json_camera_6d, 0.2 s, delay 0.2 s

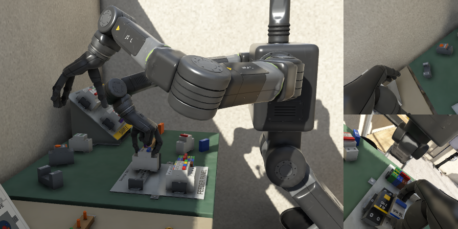R -85 118 1112, -1 97 23, 99 5 -16, 40, tips 15 18 124, 23 73 126, 6 73 125, -10 43 56, -22 42 51. L -230 -30 869, -1 97 23, 99 4 -16, 96, tips 15 12 123, 21 -106 124, 4 -106 125, -13 -107 122, -28 -104 102. Base. Camera 458, 1 -97 -23
{"right": {"position": [-0.085, 0.118, 1.112], "rotation": [0.166, -0.227, 0.960, 0.986, 0.052, -0.158], "gripper": 0.040, "thumb": [0.015, 0.018, 0.124], "index": [0.023, 0.073, 0.126], "middle": [0.006, 0.073, 0.125], "ring": [-0.010, 0.043, 0.056], "little": [-0.022, 0.042, 0.051]}, "left": {"position": [-0.230, -0.030, 0.869], "rotation": [0.162, -0.228, 0.960, 0.987, 0.043, -0.156], "gripper": 0.096, "thumb": [0.015, 0.012, 0.123], "index": [0.021, -0.106, 0.124], "middle": [0.004, -0.106, 0.125], "ring": [-0.013, -0.107, 0.122], "little": [-0.028, -0.104, 0.102]}, "base": [0.000, 0.000, 0.000]}

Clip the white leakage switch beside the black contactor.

{"right": {"position": [-0.084, 0.141, 1.120], "rotation": [0.165, -0.226, 0.960, 0.986, 0.054, -0.157], "gripper": 0.025, "thumb": [0.016, 0.039, 0.120], "index": [0.022, 0.062, 0.124], "middle": [0.006, 0.062, 0.122], "ring": [-0.010, 0.043, 0.056], "little": [-0.022, 0.042, 0.051]}, "left": {"position": [-0.229, -0.031, 0.869], "rotation": [0.162, -0.227, 0.960, 0.987, 0.044, -0.156], "gripper": 0.096, "thumb": [0.015, 0.012, 0.123], "index": [0.021, -0.106, 0.124], "middle": [0.004, -0.106, 0.125], "ring": [-0.013, -0.107, 0.122], "little": [-0.028, -0.104, 0.102]}, "base": [0.000, 0.000, 0.000]}
